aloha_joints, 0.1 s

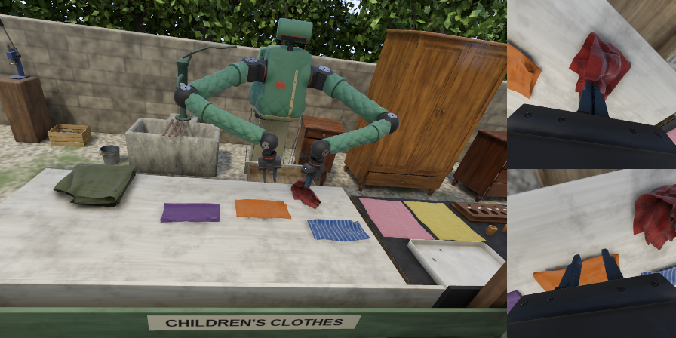R joints 76 44 -93 103 82 -71 -120, 753 -144 901, 0 17 -98, 0 98 17, 38. L joints 75 34 -93 100 76 -77 -89, 751 58 881, 0 -6 -100, -39 92 -6, 2. Torso joints 763. Base. Camera 1838 -406 1565, -86 14 -48, 9 99 12
[1.301, 0.593, -1.625, 1.751, 1.330, -1.350, -1.555, 0.02, 1.320, 0.766, -1.618, 1.806, 1.423, -1.244, -2.096, 0.35, 0.763, 0.000, 0.000, 0.000]

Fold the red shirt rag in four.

[1.290, 0.625, -1.609, 1.790, 1.325, -1.342, -1.455, 0.00, 1.320, 0.766, -1.618, 1.806, 1.422, -1.244, -2.096, 0.35, 0.763, 0.000, 0.000, 0.000]
